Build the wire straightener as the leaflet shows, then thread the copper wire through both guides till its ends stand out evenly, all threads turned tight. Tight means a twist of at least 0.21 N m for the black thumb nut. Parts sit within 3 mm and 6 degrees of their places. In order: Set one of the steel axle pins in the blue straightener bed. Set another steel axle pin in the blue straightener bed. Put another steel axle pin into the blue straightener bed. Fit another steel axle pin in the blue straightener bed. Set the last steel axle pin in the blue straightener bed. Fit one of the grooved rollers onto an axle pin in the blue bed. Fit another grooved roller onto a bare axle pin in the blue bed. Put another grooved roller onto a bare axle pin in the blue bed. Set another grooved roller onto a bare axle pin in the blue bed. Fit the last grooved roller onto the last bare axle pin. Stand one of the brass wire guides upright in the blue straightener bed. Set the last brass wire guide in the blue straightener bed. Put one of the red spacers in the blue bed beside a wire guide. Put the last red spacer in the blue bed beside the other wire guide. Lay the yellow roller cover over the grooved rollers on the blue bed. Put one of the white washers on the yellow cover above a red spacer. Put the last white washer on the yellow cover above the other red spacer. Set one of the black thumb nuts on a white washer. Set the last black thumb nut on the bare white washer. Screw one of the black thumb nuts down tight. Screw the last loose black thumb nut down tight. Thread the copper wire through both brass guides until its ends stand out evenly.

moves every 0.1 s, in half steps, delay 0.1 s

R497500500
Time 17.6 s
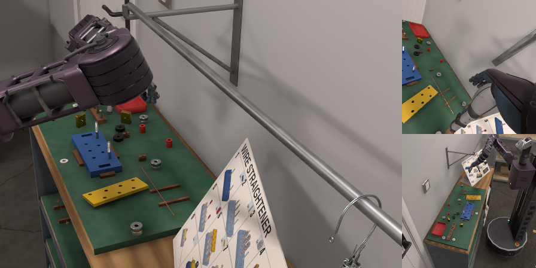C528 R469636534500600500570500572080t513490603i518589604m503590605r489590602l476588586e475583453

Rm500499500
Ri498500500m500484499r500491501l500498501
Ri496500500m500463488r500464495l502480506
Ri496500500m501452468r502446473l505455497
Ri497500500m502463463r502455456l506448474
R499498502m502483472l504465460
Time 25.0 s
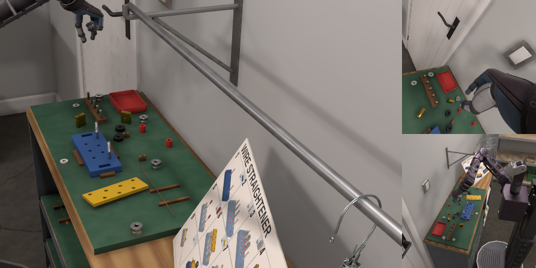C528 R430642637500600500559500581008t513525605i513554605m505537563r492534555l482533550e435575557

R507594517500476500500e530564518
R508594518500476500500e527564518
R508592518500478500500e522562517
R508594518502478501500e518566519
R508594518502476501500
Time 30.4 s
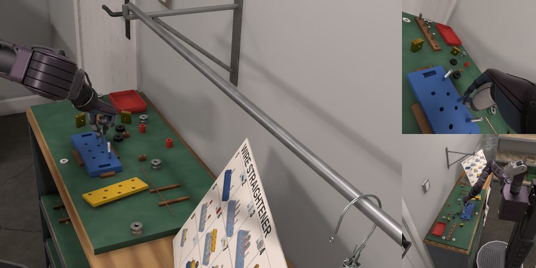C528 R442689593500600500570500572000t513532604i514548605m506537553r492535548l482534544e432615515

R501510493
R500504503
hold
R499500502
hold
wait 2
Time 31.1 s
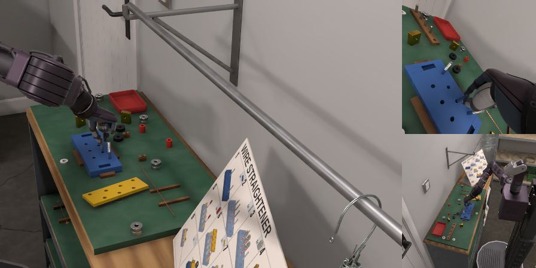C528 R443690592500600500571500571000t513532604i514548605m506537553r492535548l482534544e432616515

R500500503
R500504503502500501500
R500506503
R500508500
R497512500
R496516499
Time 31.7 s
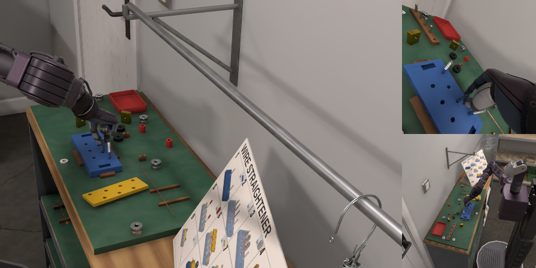C528 R443692592500600501571500570000t513532604i514548605m506537553r492535548l482534544e432617515

R494514500
R496508499
hold
hold
hold
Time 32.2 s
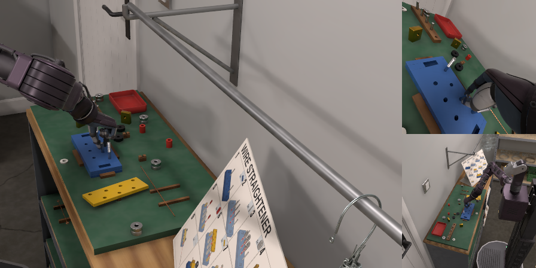C528 R443694592500600501571500571000t513532604i514548605m506537553r492535548l482534544e432618515

hold
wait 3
R498502499t501505498i500494498
Rt500501500i500499500
R497502500t500498500i500502500
R499498502t500496500i500504500
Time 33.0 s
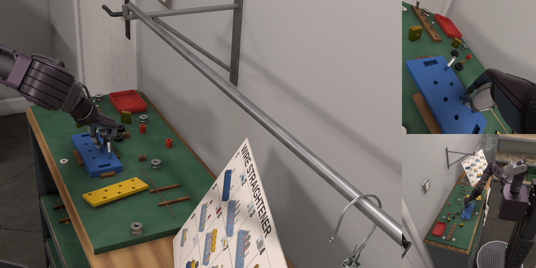C528 R443695591500600501571500571000t512531604i513549605m506537553r492535548l482534544e432618515

R497486503i500504500
R498470509500498500500
R494448529500494500500t500497500m500499504r500499503l500500501
R490434555500490500500l501498503
R484444589498486499500i499501500m500498505l500499504e542470571
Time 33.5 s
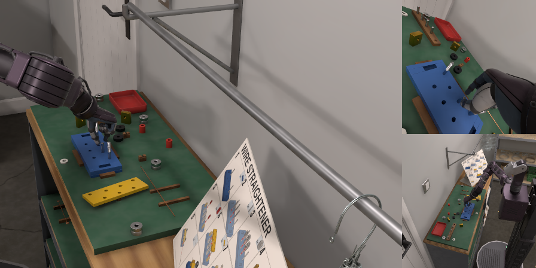C528 R442688595499600501569500572005t512527604i513553605m506537555r492534549l482534544e433614517

R480466615498482499500m500500505r500500505e551476608
R476486631498480499500t500499500l500500502e550484628
R474494634500478500500m500501503
R474500634500478500500l500500501
R474502631500478500500m500500502r500500501l500500501
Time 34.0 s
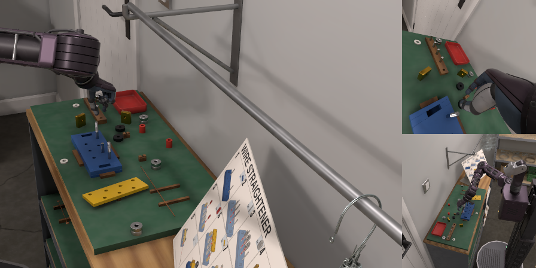C528 R437681624500600500556501583007t512525604i513554605m506536561r492534555l482533548e444611549

R476510625501480498500l500500501e501506620
R478520611503482500500l500500501e493510605
R484528582501486498500
R489528552501492498500
R494522522501496498500
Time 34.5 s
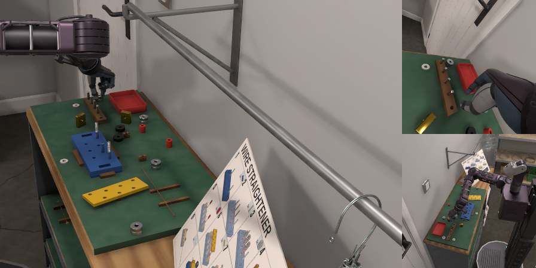C528 R432686651500600499543500590007t512525604i513554605m506536562r492534555l482533549e442614572

R496512507l501500501
hold
hold
hold
R493508502
R489516504
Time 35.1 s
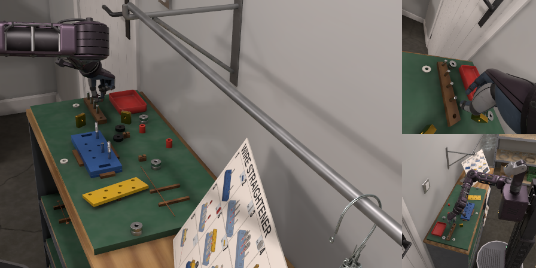C528 R431688653500600500542500591007t512525604i513554605m506536562r492534555l482533550e442616573

R486520507500500503500
R488520508
R490526505
R496530502
R497524500
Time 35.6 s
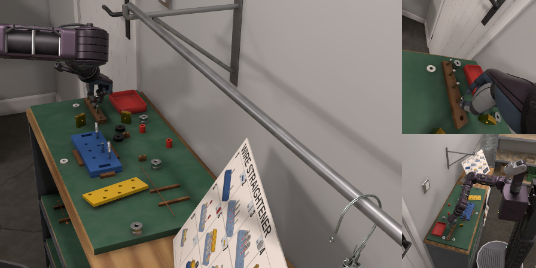C528 R429694654499600500542500591007t512525604i513554605m506536562r492534555l482533550e441621575

R497514500
R497506500
hold
hold
hold
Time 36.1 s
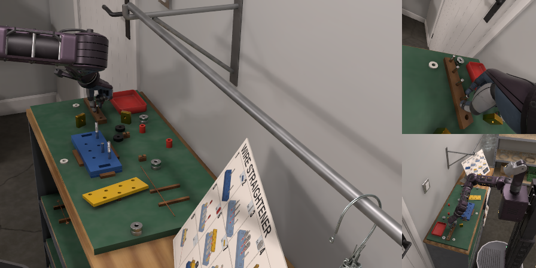C528 R429697654499600500542500591007t512525604i513554605m506536562r492534555l482533550e441623575

Rt500504500i500495500
R499502502
Ri501494500
R497500500t500504500i501494500
Ri501494500
Rt500504500i500496500
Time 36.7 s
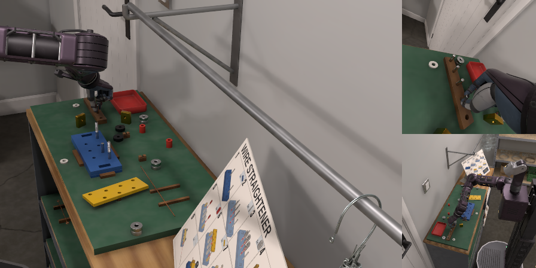C528 R429697654499600500542500591000t512529604i514547606m506536562r492534555l482533550e441623575

Rt501503499i501495498
R497498500t501507497i502491496m500500498r500500498l500500498
R497486500t501511496i502487494m500500497
R498468499i502488495r500500497
R499440492500504500500t501512496m500500497l500500498e508454491
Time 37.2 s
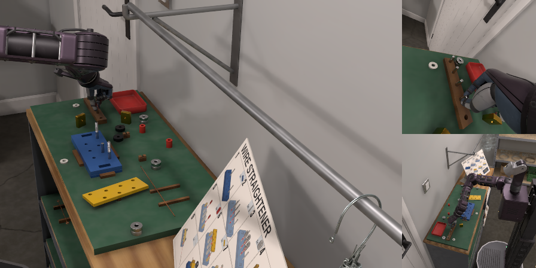C528 R429694654499600500542500591000t512530604i514545605m506536560r492534554l482533548e441621574

R501418477500508500500m500500497r500500498e511438475
R505412449498520499500t502512496r500500498l501500498e514438451
R508422417498530499500m500500497r500500498l501500498
R511450387500540500500
R515476370500546500500m500500497r500500498l500500498e501492395
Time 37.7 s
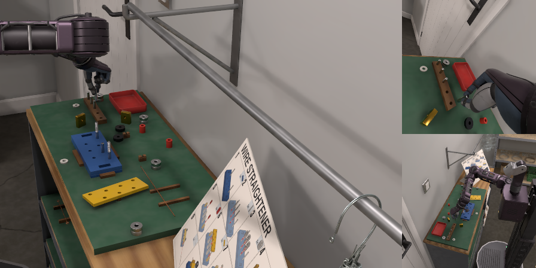C528 R431676638500600501559500581000t512530604i514545605m506536556r492533551l483533546e444610560

R516492360500550500500e494498388
R514500361497550500500e487502390
R514514361497552500500m500501499r499501498l500501499e479516387
R516530363497552500500e469526386
R515552370498548499500e462540398
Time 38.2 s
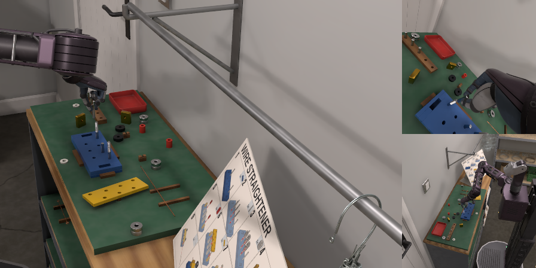C528 R436678603500600501587500548000t512530604i514545605m506537554r492534548l482534544e440612532

R513566384498542499500e460540412
R508560414497530500500t503512496m500501499r500501499l500501499e469528438
R505542446499520502500
R503524476500510500500
R499512492
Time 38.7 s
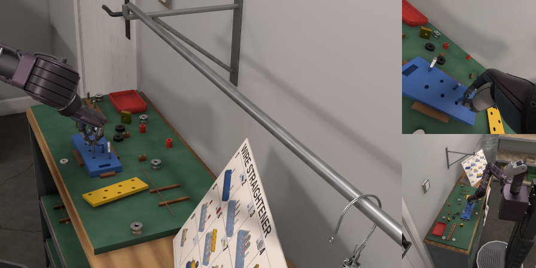C528 R438690584500600501597500526000t513530604i514545605m506538553r492535547l482535543e433619518

hold
R499502502
hold
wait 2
R499500504
R499502507498500499500
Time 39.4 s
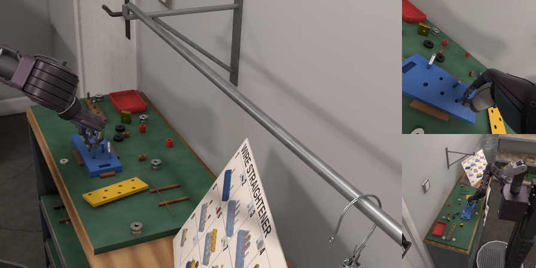C528 R438691584500600500597500526000t513530604i514545605m506538553r492535547l482535543e433619518

R499506507
R499508504
R499510502
R498510499
R498510499
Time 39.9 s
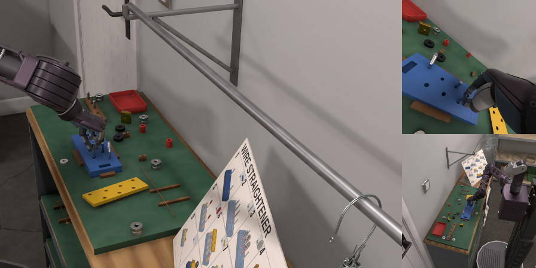C528 R438692585500600500597500526000t513530604i514545605m506538553r492535547l482535543e434620519

R500508500
R500508500
R500506500
hold
hold
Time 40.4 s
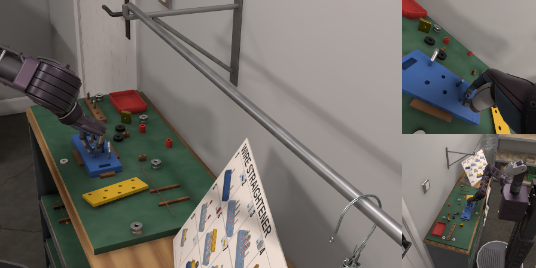C528 R439695584500600500597500526000t513530604i514545605m506538553r492535547l482535543e434621519

hold
R499500502t501506498i500494498r500501500
R499502502t499500500i500499500r500500499
Rt500498500i500502500r500499500
R499498502t500496500i500504500r500499500
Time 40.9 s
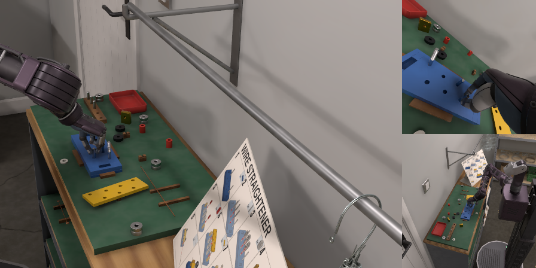C528 R439695584500600500597500526001t513529604i514547606m506538553r492535547l482535543e434621519

R497484503t500496500i500504500
R498468509500496500500
R495452530500486500500t500499500i499504500m500499504r500500503l500499503
R491444556500476500500m500499503r500499503l500499502e519468527
R487456592500460500500m500500505r500499506l501498505e533470560
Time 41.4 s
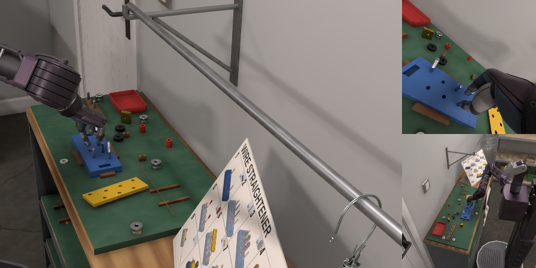C528 R438687589500600500594500534007t513525604i513552606m506537555r492534549l482534545e435617521

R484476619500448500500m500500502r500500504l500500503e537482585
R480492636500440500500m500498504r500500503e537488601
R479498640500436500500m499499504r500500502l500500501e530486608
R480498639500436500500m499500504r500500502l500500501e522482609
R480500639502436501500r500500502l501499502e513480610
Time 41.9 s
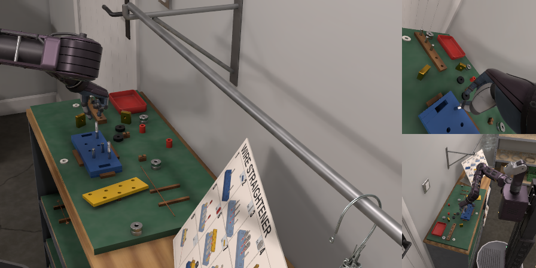C528 R433684625500600499562500579007t513525604i513553606m505536561r492533554l482534548e443613547

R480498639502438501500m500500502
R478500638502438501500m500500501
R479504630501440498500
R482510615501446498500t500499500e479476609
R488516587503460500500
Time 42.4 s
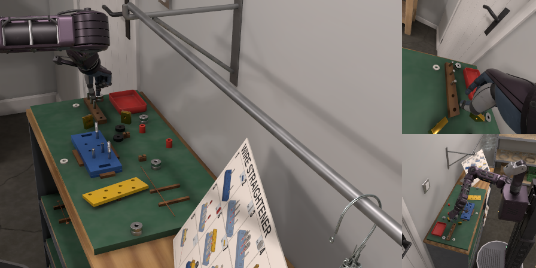C528 R428685654500600499520501598007t513525604i513553606m505536562r492533555l482533550e442607575

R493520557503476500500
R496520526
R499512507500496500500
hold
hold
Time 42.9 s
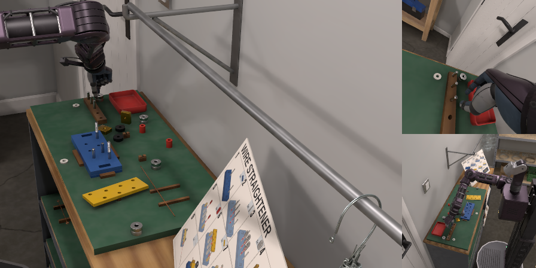C528 R428688662500600500508500600008t513525604i513553606m505536562r492533555l482533550e439607584

hold
R492508501
R486514501
R483520501
R486520501
R490526499
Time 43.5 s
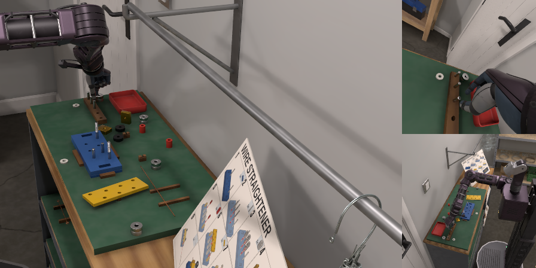C528 R426691662500600500508500600008t513525604i513553606m505536562r492533555l482533550e439611584

R494528500
R497524500
R497514500
hold
hold
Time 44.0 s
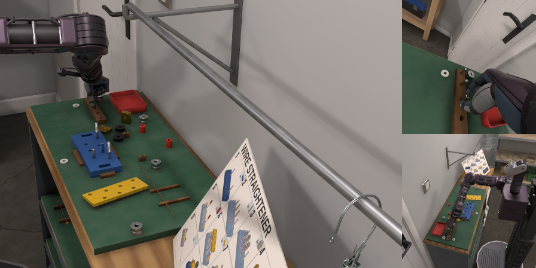C528 R425696662500600500508500600008t513525604i513553606m505536562r492533555l482533550e439616584

R497500500
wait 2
R499500502t500504500i500494500
hold
R497502500t500504500i501493499
Rt500504500i501493499
Rt500504500
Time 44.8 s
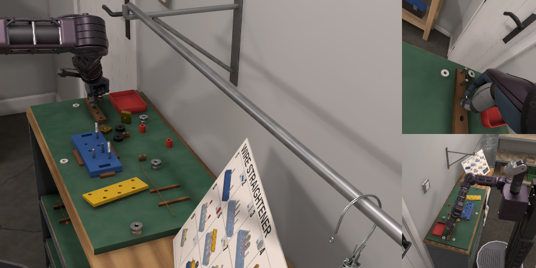C528 R425697662500600500509500600001t513528604i513548606m505537562r492533555l482533550e439616584

Rt500499500i500499500
Rt501504499i501495498
R498496499t501509497i502490496m500500497r500500498l500500498
R498484499t501512496i502488495
R498468499501502498500r500500497
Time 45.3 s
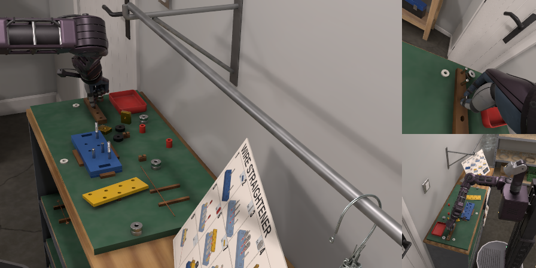C528 R425697662500600500509500600000t513530604i514546605m505537561r492533554l482533549e439616584

R499444492501504498500t501511496i502488495m500500497l500500498
R500428479500506500500r500500498
R504436450500514500500m500500497r500500498l501500498e514448451
R509458420500524500500m500500497r500500498l501501498e519472421
R512480389499532502500
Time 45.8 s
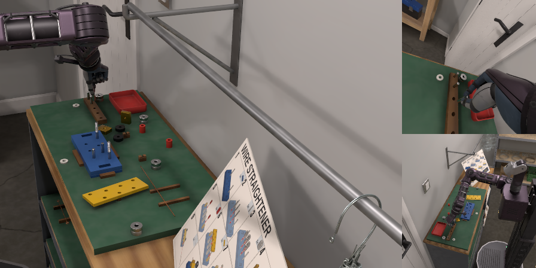C528 R426683652501600501518499598000t513530604i515545605m505537556r492533551l483533546e442606573

R515490373499536502500m500500498r500500498l500500498
R515500364500540500500
R514502361498540499500m500501498r500501498l500500498e492520369
R514502361497540500500e481514367
R515506364499540502500e467514368
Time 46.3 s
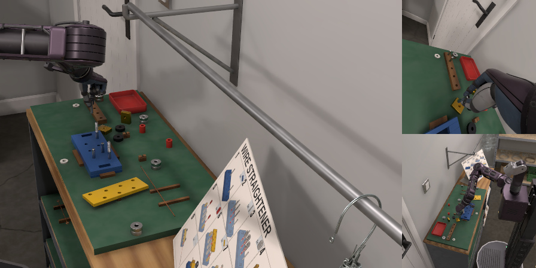C528 R431681619500600501549499587000t512530604i515545605m505538553r492534548l482534543e442610541

R514524374499538502500e460522378
R512538386497534500500t502511497r499501499l500501500e456528395
R508540417497524500500e464524426
R505534449498516499500e474522451
R503524476e483522474
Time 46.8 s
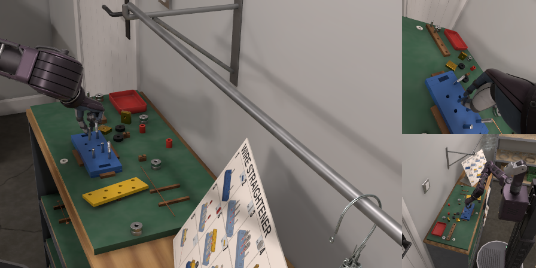C528 R434688595500600500569500572000t512530604i515545605m505538553r491535547l482535543e433616518

R501512493e491516486
R500504500
hold
hold
Rt503511496r500501499
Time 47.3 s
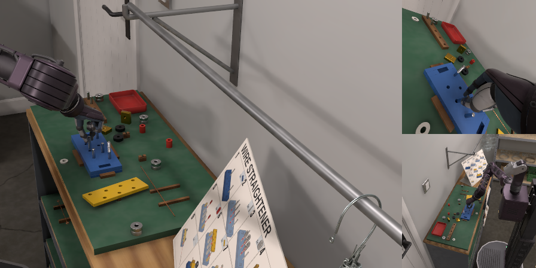C528 R434691593500600500570500571000t512530604i515545605m505538553r491535547l482535543e432618516

hold
hold
R499502504502502501500
R498504506
R496506505
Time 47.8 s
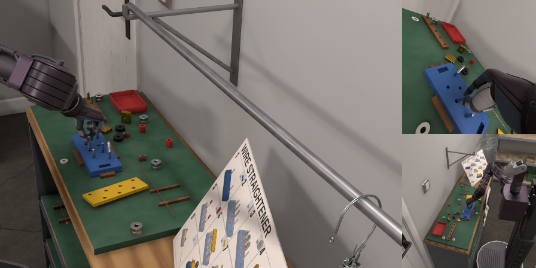C528 R434691593500600501571500570000t513531604i515545605m505538553r491536547l482535543e432619517

R497508503
R499512502
R500516500
R500514500
R498510499
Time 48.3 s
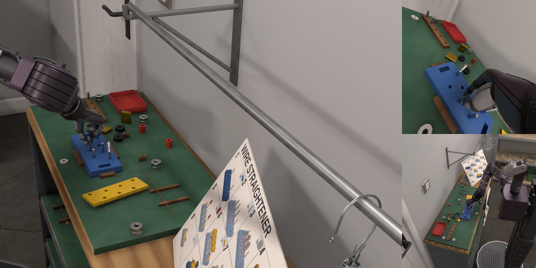C528 R434694594500600501571500570000t513531604i515545605m505538553r491536547l482535543e433621517

hold
hold
hold
R499500502t501506498i500494498
Rt499500500i500499500
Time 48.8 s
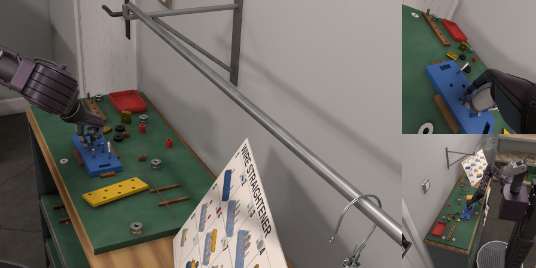C528 R434695593500600501571500570000t513530604i515545605m505538553r491536547l482535543e432621517

Rt500498500i500502500
R499498502t500496500i500504500
R499486502t500496500i500504500
R499468504
R497450519t500499500i499504500m500498503r500500503l500500502
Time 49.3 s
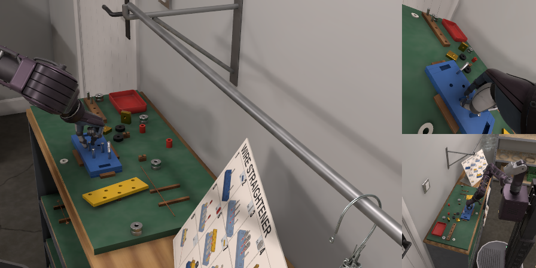C528 R434693593500600501571500570005t513526604i514550606m505538553r491536547l482535543e432620517

R493442539m500499503r500499503l500499503
R487456573m500499506r500498506l501498505e539482577
R483478605t500499500m500500505r500500504l500499503e552492617
R482494627i499501500m500500503r500500503l500500503e549502648
R480498639m500500502r500500502l500500501
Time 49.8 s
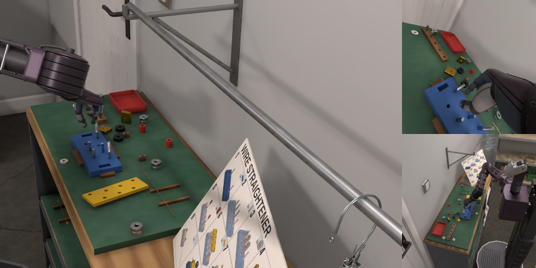C528 R431683613500600500571500571007t513525604i513553606m505536559r492535553l482533548e441617538

R477498642m500500502r500500502l500500501
R476498641l500500501
R477500639m500500502r500500501e490508640
R477500639e478504635
R480502633500498497500r500499501
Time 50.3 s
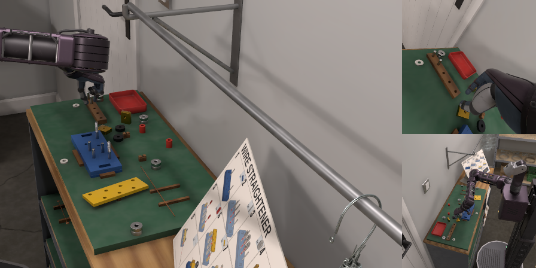C528 R427684645499600500571501570007t513525604i513554606m505536562r492535555l482534549e441619575

R480508618m500501501
R486518586
R491522556
R497518524
R499510507
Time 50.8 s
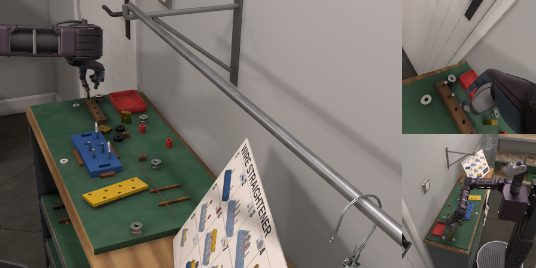C528 R423687668500600499571500571008t513525604i513554606m505537563r492534556l482534549e434624592

R500504500
R498502499
hold
hold
hold
R495508503
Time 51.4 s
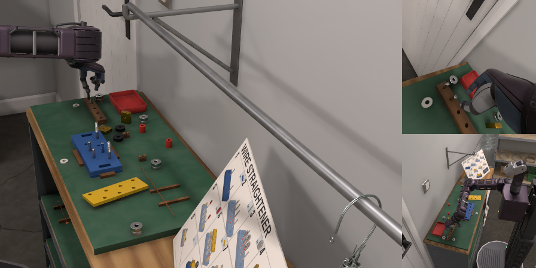C528 R423688668500600500570500571008t513525604i513554606m505537563r492534556l482534549e434624592

R492516509
R490520512502502501500e491510513
R490520512
R492524506
R496528502
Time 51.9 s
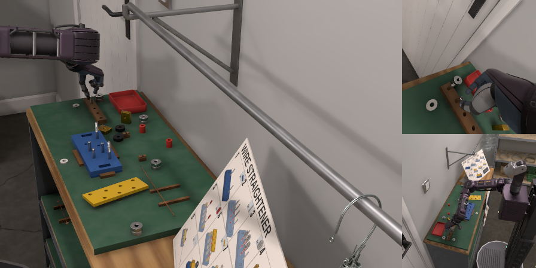C528 R421693670500600501571500570008t513525604i513554606m505537563r492534556l482534549e432627594

R498524499
R498514499
R497506500
hold
hold
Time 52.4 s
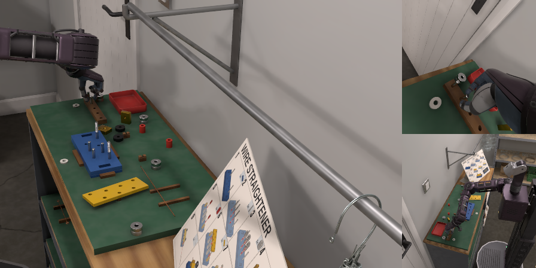C528 R421697670500600501571500570008t513525604i513554606m505537563r492534556l482534549e431630594

hold
Rt500504500i501494500l501499501
R500500500
Ri501494500
Rt500504500i501494500
R497500500i501494499
Rt499504500i500496499
